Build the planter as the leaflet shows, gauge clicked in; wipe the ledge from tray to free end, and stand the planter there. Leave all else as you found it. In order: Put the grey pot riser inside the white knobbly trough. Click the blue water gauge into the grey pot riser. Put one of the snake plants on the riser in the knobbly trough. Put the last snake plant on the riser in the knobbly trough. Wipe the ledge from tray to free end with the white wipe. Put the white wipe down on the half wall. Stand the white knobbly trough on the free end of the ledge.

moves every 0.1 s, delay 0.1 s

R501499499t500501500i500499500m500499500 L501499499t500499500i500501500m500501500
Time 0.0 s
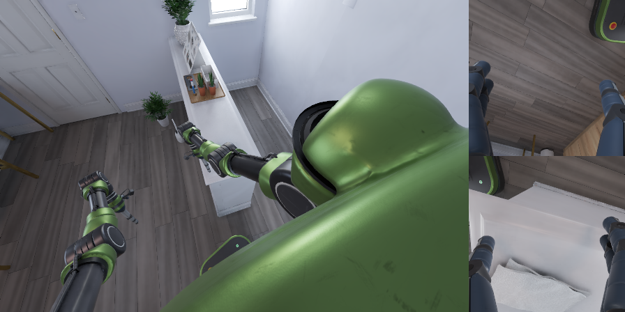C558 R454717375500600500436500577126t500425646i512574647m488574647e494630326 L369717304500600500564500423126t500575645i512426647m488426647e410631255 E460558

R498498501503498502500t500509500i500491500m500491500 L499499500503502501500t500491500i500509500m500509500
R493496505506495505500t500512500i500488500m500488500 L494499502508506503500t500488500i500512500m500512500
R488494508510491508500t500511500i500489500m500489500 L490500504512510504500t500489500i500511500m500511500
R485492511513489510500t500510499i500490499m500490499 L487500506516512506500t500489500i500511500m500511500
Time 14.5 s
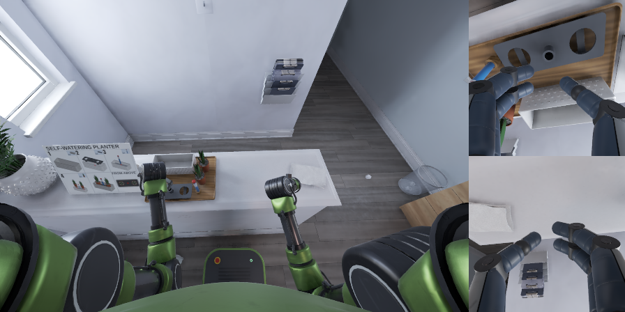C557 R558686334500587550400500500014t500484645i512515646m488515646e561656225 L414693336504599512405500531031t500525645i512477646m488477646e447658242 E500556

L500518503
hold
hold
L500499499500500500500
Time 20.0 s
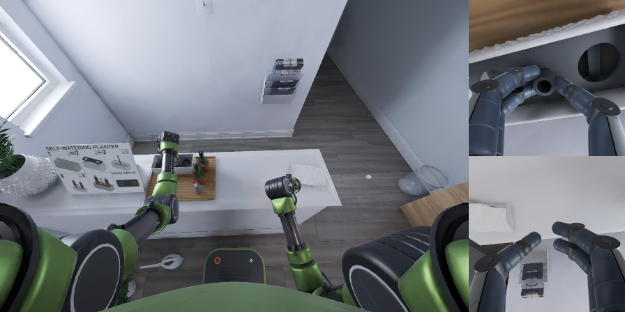C557 R558686334500587550400500500014t500484645i512515646m488515646e561656224 L411711379504600499405504530015t500516645i512483646m488483646e439645289 E500556

hold
hold
hold
hold
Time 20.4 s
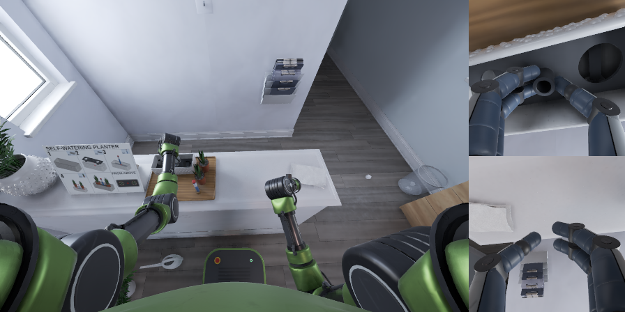C557 R558686334500587550400500500014t500484645i512515646m488515646e561656225 L411714380504600499405504530015t500515645i512483646m488483646e439645290 E500556

Lt500490497i500508497m500509497
Lt500497499i500503499m500503499
L500499499t500501500i500499500m500499500
L500496498t500502500i500498500m500498500
L501482498t500503500i500497500m500497500
L503467495t500503500i500497500m500497500
L512459484500502500500
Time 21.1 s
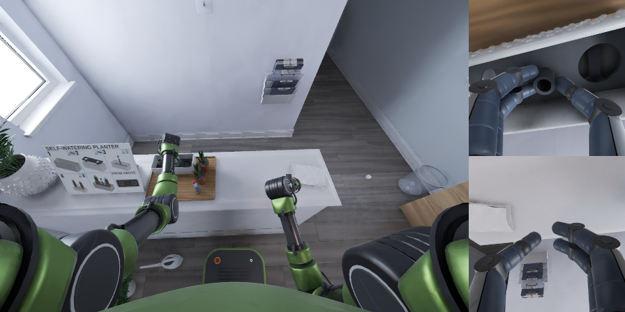C557 R558686334500587550400500500014t500484645i512515646m488515646e561656224 L411710379504600499405504530021t500518645i512480646m488481646e439646288 E500556

L523460470500503500500t500503500i500499500m500499500
L532465459500504501500
L536469454500504501500t500502500
L538472452499505501500
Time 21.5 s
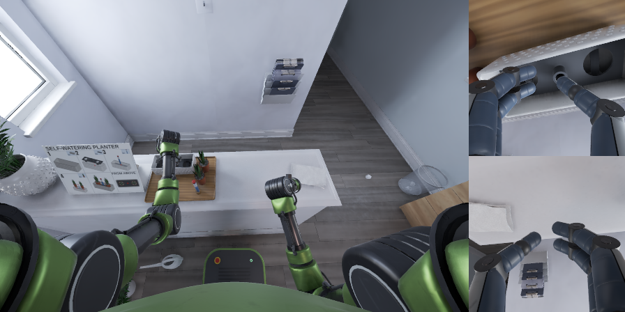C557 R558686334500587550400500500014t500484645i512515646m488515646e561656224 L417698371504600500406503533025t500521645i512479646m488479646e442650280 E500556

L538473451499505501500
L538473452499505501500
L538474452499505500500
L541478455500505500500
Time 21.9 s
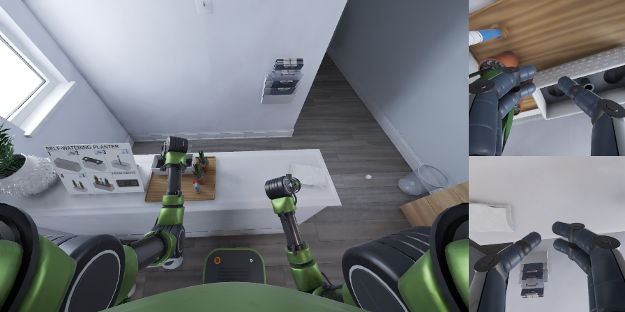C557 R558686334500587550400500500014t500484645i512515646m488515646e561656225 L432687353502600500408501539026t500522645i512479646m488479646e447656262 E500556

L543483460500506501500m500499500
L540491471500506501500
L534497482499505501500
L522501491
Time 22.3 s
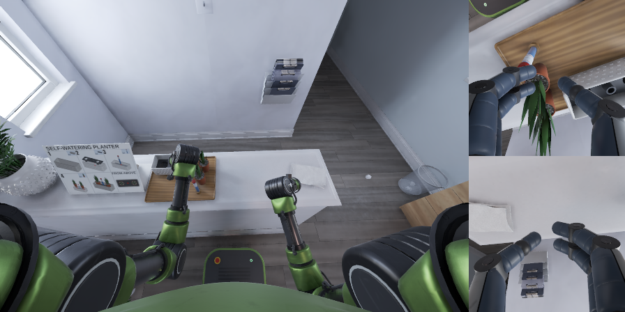C557 R558686334500587550400500500014t500484645i512515646m488515646e561656225 L446682341500600501411500545027t500522645i512479646m488478646e448658253 E500556

hold
hold
L500500498500500499500
L500499498
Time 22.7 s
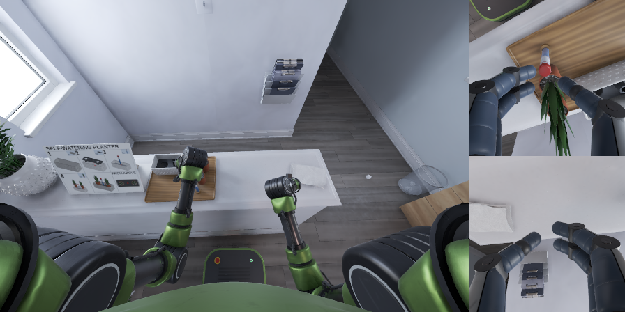C557 R558686334500587550400500500014t500484645i512515646m488515646e561656225 L450683339500600500412500547027t500522645i512479646m488478646e448658253 E500556

L500501498
L500512498
L500524498
L500529499
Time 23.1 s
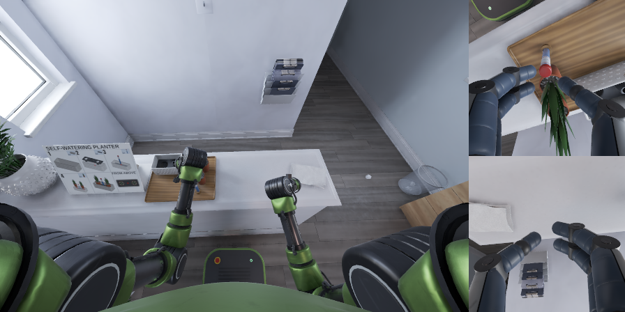C557 R558686334500587550400500500014t500484645i512515646m488515646e561656225 L450684339501600500412501547027t500522645i512479646m488478646e448658252 E500556

L500526499501500500500
L500517499
hold
hold
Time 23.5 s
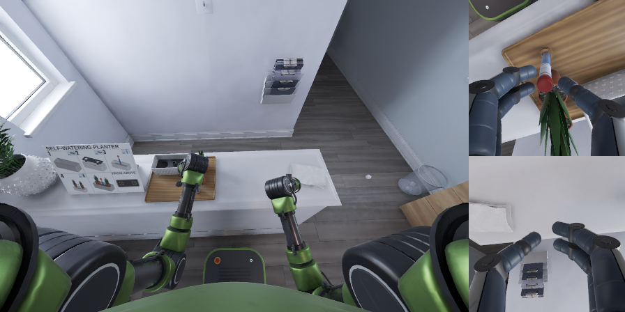C557 R558686334500587550400500500014t500484645i512515646m488515646e561656225 L450693339501600500412500547027t500522645i512479646m488478646e447658249 E500556

L500500499
hold
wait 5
Lt500495500i500504500m500505500
hold
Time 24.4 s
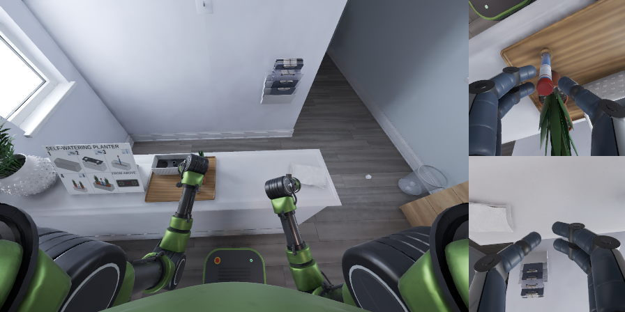C557 R558686334500587550400500500014t500484645i512515646m488515646e561656225 L450694339501600500412500547025t500522645i512479646m488479646e447658249 E500556

Li500504500
Lt500495500i500504500m500505500
Lt500495500i500504500m500505500
Li500504500
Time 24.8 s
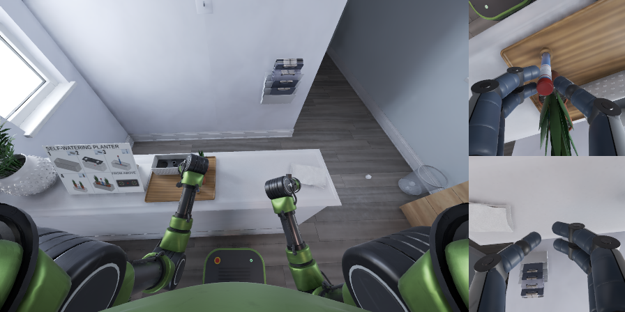C557 R558686334500587550400500500014t500484645i512515646m488515646e561656225 L450694339501600500412500547015t500516645i512484646m488484646e447658249 E500556

Lt500495500i500504500m500505500
Lt500495500i500504500m500505500
Lt500501500i500504500m500501500
Lt500496498i500502499m500503498
